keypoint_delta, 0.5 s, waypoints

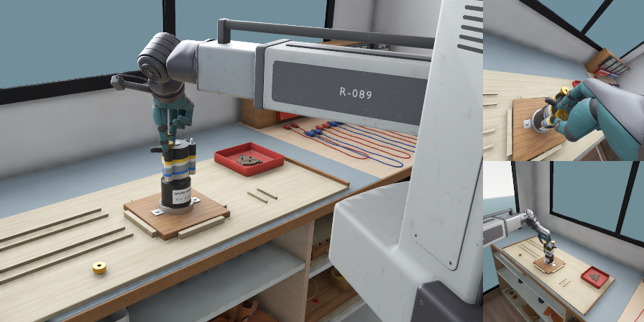R -147 373 1001, 0 100 0, 3 0 100, 16, tips 15 32 121, 23 62 122, 6 64 123, -8 28 64, -17 31 56. Base. Camera 572, 1 38 92, 100 -3 0

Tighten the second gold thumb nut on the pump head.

R500498501482500531520499474t502514496i499496499m500492497r500501499l501500501 B500500500
